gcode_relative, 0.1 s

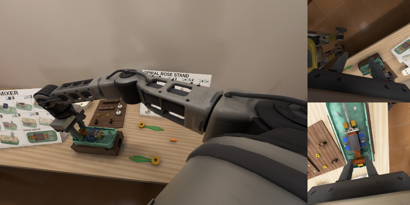R 534 41 125, 0 0 -100, -71 71 0, 33. L 330 200 344, 0 0 -100, 100 0 0, 60. Base. Head -40 42. Camera 104 -53 549, 57 -47 -67, -64 -77 0

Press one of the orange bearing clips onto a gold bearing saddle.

T1 G91 G1 X-0.1 Y0.0 Z-3.4 A0.0 B0.0 C0.0 S23.1
